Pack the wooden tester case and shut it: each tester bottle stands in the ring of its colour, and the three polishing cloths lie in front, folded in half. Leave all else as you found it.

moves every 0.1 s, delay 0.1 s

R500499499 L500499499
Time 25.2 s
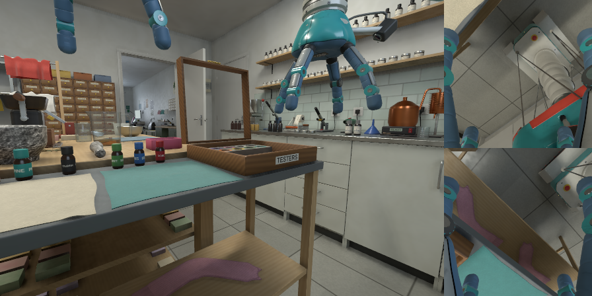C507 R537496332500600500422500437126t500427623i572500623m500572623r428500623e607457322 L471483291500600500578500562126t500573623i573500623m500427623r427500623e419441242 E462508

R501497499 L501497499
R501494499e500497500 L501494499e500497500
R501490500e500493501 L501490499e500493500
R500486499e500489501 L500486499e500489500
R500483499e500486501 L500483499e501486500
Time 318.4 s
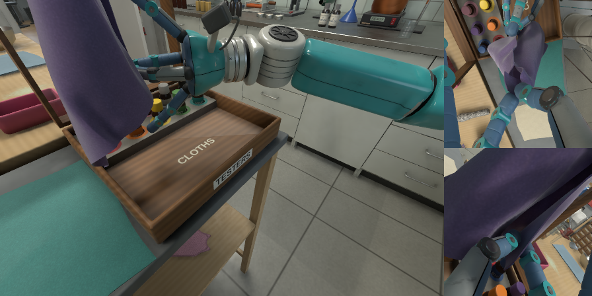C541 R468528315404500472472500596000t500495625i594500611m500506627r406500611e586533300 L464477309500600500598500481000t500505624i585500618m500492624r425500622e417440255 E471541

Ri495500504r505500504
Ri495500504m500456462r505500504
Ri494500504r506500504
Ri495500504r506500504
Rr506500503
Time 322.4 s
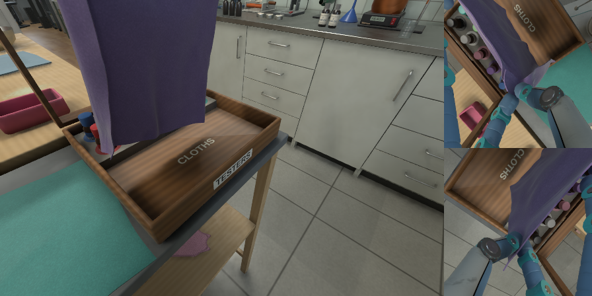C541 R497501344484597484429500570000t500497624i575500622m500504627r425500622e573467332 L466491307516597520581499441000t500505624i585500618m500492624r425500622e401452251 E471541

R502485499509495492500 L500503498502503499500
R501485499508496493500 L500502499502503499500
R501489498506497495500 L501502499502503499500
R501493499505498497500
R501496499
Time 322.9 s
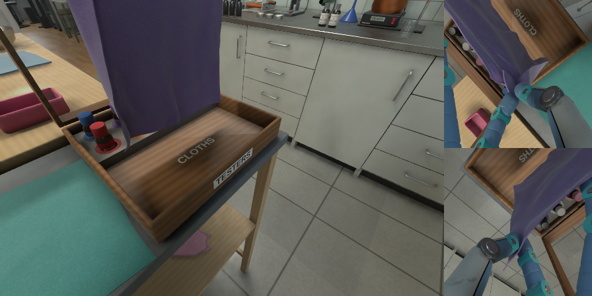C541 R498493345498600498424500565000t500497624i575500622m500504627r425500622e568458332 L466493307519596523577500436000t500505624i585500618m500492624r425500622e399454250 E471541

hold
L500499498
hold
hold
hold
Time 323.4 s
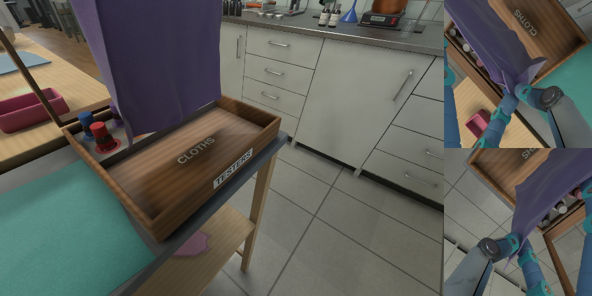C541 R498493345500600500423500564000t500497624i575500622m500504627r425500622e567458332 L466493306519595523577500436000t500505624i585500618m500492624r425500622e399454250 E471541

hold
hold
hold
hold
hold
L500499499502500499500
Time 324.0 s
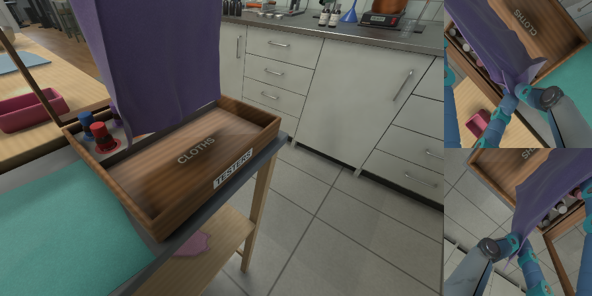C541 R498493345500600500423500564000t500497624i575500622m500504627r425500622e567458332 L466493306519595523577500436000t500505624i585500618m500492624r425500622e399454250 E471541

L500499499504500497500
R499499500 L499499499506500495500
L498499499509500493500
R499499501 L498500499511501491500
R499499501 L498500499511501490500
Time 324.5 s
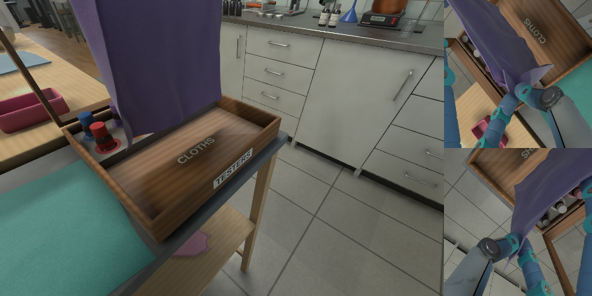C541 R498493345500600500423500564000t500497624i575500622m500504627r425500622e567458332 L465493307527590533577500436000t500505624i585500618m500492624r425500622e394457247 E471541

R498499500 L498500499511500490500
R498499500 L498500499512500490500
R499499501 L498500499512500490500
R499499501 L497500499512500490500e485517483
R499500501 L498500499511500490500
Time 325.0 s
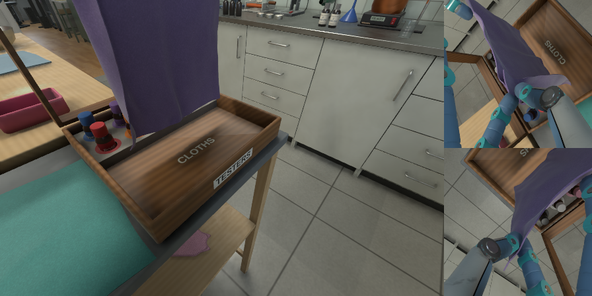C541 R497493346500600500423500564000t500497624i575500622m500504627r425500622e566458332 L464493308543574551577500436000t500505624i585500618m500492624r425500622e385467239 E471541

R499500500 L498501499511500491500
R499500500 L498501499512500491500
R499499501 L498500499512500490500
R499499501 L498500499511500491500
R499499500 L498500499510500492500
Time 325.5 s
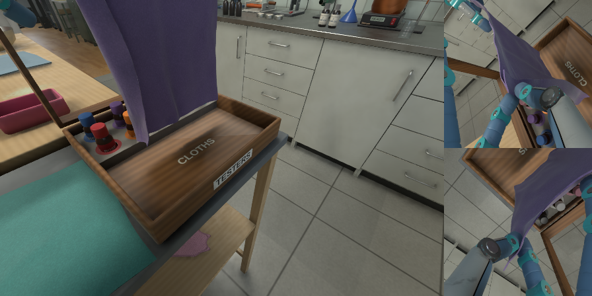C541 R496494347500600500423500564000t500497624i575500622m500504627r425500622e565459332 L463494308555550566577500436000t500505624i585500618m500492624r425500622e378481228 E471541

L499500499507500494500
L500500499505500496500
hold
R500499500 L501499499501500499500
hold
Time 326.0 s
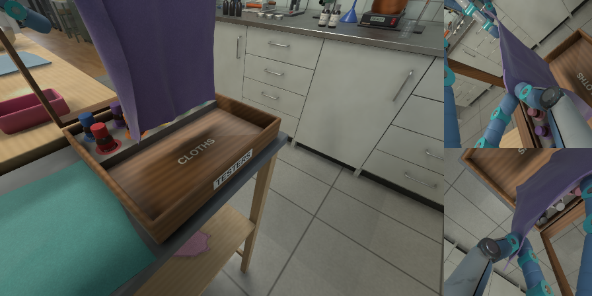C541 R495494347500600500423500564000t500497624i575500622m500504627r425500622e564459332 L463494308558541570577500436000t500505624i585500618m500492624r425500622e377487225 E471541

hold
R501498499
hold
hold
hold
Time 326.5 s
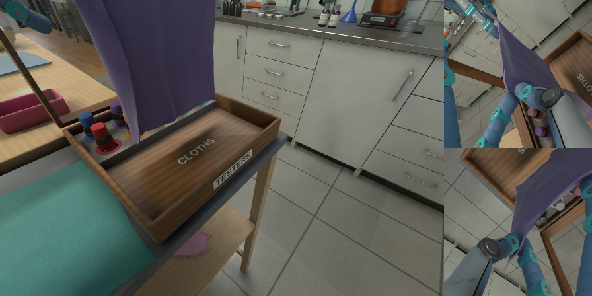C541 R495494347500600500423500564000t500497624i575500622m500504627r425500622e564459332 L463494308558541570577500436000t500505624i585500618m500492624r425500622e377487225 E471541

hold
hold
hold
hold
hold
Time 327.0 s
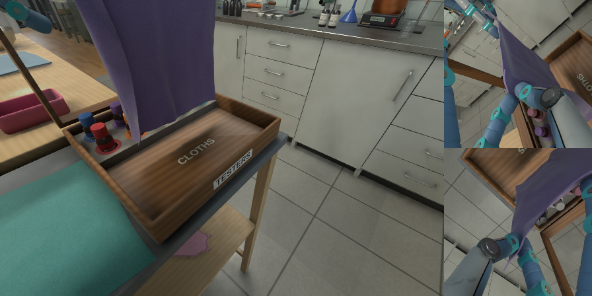C541 R495494347500600500423500564000t500497624i575500622m500504627r425500622e564459332 L463494308558541570577500436000t500505624i585500618m500492624r425500622e377487225 E471541

R499500499 L499500500
R497503500 L497502500
R495506501 L494505501
R493508502 L493508502
R492509502 L492510502
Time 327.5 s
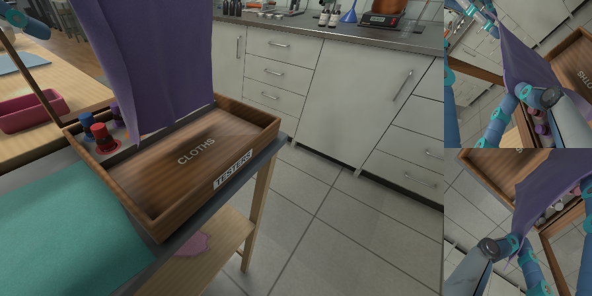C541 R493497348500600500423500564000t500497624i575500622m500504627r425500622e563459332 L461496309558541570577500436000t500505624i585500618m500492624r425500622e376488224 E471541

R491510502 L491510502
R491510501 L491511501
R493511501 L493512501
R497512500 L497513500
R500513499500500500500 L500513499
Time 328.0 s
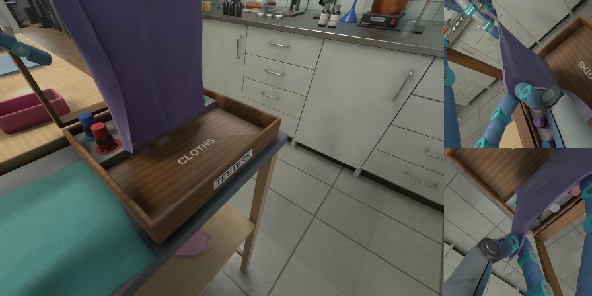C541 R489504349500600500423500564000t500497624i575500622m500504627r425500622e559463332 L456504310558541570577500436000t500505624i585500618m500492624r425500622e375491220 E471541

R504513497 L505512497
R508512495 L508511496
R510510495 L510510495
R511509495 L511509494
R511508494 L511509494
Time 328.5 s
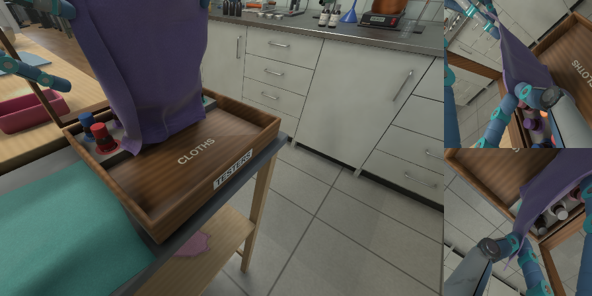C541 R492510348500600500423500564000t500497624i575500622m500504627r425500622e562467333 L460510309558541570577500436000t500505624i585500618m500492624r425500622e377496220 E471541

R512508494 L511509494
R511508493 L511509494
R511509493 L510509493
R510509493 L510509492
R509509492 L509508493
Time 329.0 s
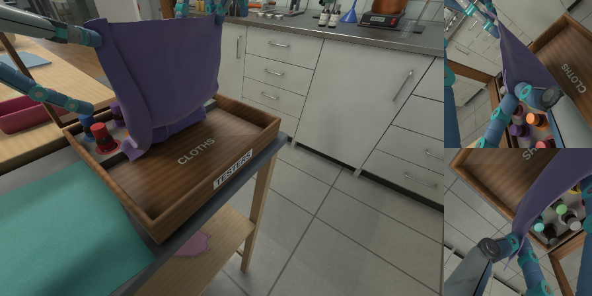C541 R498516345500600500423500564000t500497624i575500622m500504627r425500622e569469333 L465516306558541570577500436000t500505624i585500618m500492624r425500622e380504220 E471541

R509509493 L509508493
R508507493 L508507493
R507505494 L506506495
R505503496 L504503497
L503501498
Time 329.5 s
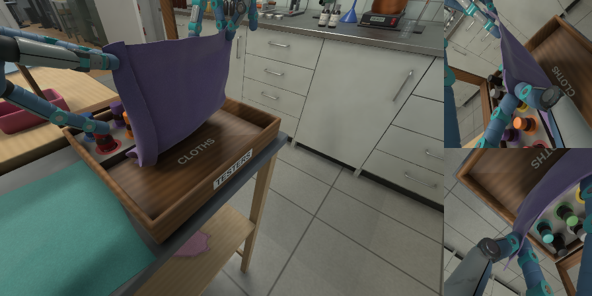C541 R502521342500600500423500564000t500497624i575500622m500504627r425500622e574472332 L469520303558541570577500436000t500505624i585500618m500492624r425500622e383510219 E471541

hold
hold
hold
hold
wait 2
R499497500 L499497500499501501500
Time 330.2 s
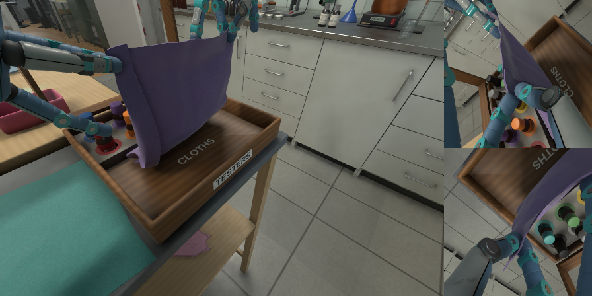C541 R502521342500600500423500564000t500497624i575500622m500504627r425500622e574472332 L469521303558541570577500436000t500505624i585500618m500492624r425500622e383510219 E471541

R498495501 L498495501498503503500
R496492503 L496492503497505505500
R495490504 L495490504495506507500
R495488504 L494488505494507508500e491458516
R495487504 L494487505494507508500e494457516
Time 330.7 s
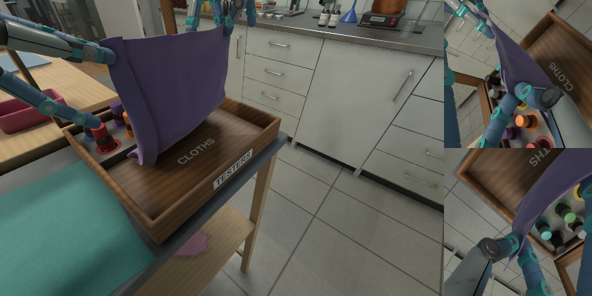C541 R500518343500600500423500564000t500497624i575500622m500504627r425500622e572471333 L468518304560548564573502431000t500505624i585500618m500492624r425500622e380500223 E471541

R495486504 L495485504494507508500
R495486503 L495485504494508508500
R495486503 L495485504494508509500
R496486503 L497485503494508509500
R497485503 L498485502494507508500
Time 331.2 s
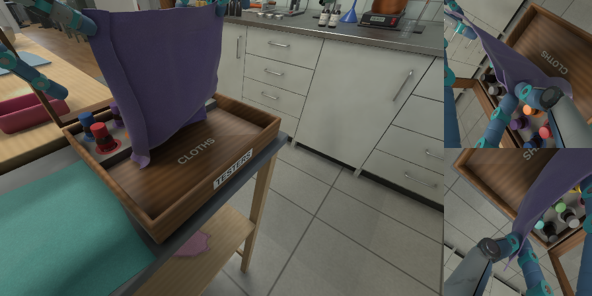C541 R497512345500600500423500564000t500497624i575500622m500504627r425500622e568468333 L464511307559564550562504421000t500505624i585500618m500492624r425500622e379480231 E471541

R498485502 L498485502494507508500
R498485501 L498484502494508509500
R498485501 L499484502494508509500
R499485501 L499484502494507508500
R499484500 L499484501494507508500
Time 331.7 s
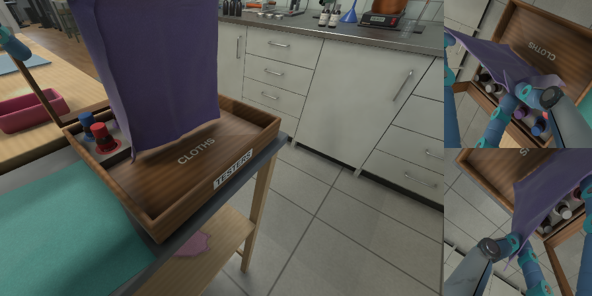C541 R496504347500600500423500564000t500497624i575500622m500504627r425500622e566464333 L463504308554578533549503413000t500505624i585500618m500492624r425500622e384469238 E471541

R499485499e498490499 L500485500494507508500
R500487500 L500486500495506507500
R501489500 L500489500497505505500
R500493500 L500492500498503504500
R500496500
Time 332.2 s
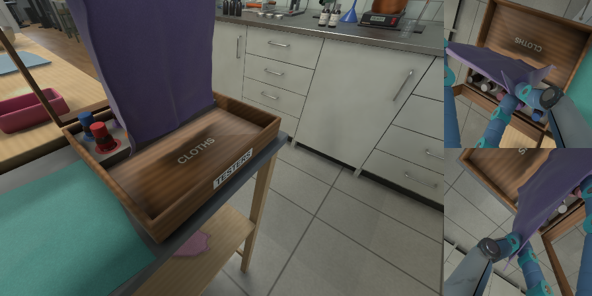C541 R495497347500600500423500564000t500497624i575500622m500504627r425500622e565460332 L463497308546587519538500407000t500505624i585500618m500492624r425500622e390461244 E471541

hold
R501498499 L501499498500500500500
hold
hold
hold
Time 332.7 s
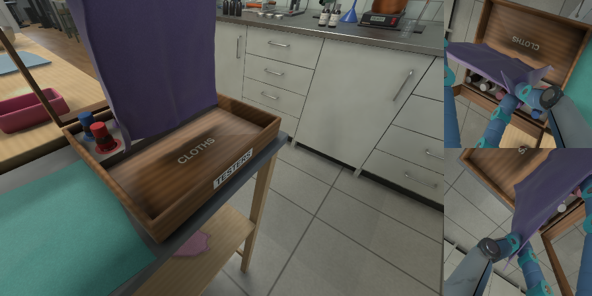C541 R495497347500600500423500564000t500497624i575500622m500504627r425500622e565460332 L463496308545588518537500407000t500505624i585500618m500492624r425500622e391460244 E471541

hold
hold
hold
hold
hold
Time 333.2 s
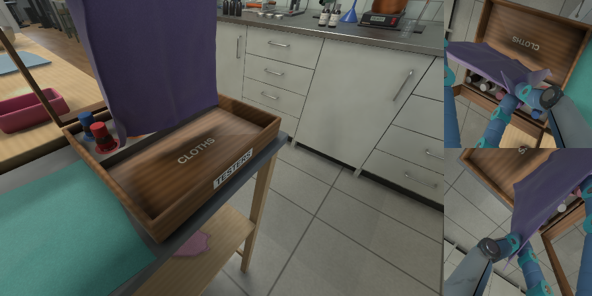C541 R495497347500600500423500564000t500497624i575500622m500504627r425500622e565460332 L463496308545588518537500407000t500505624i585500618m500492624r425500622e391460244 E471541

hold
hold
hold
hold
hold
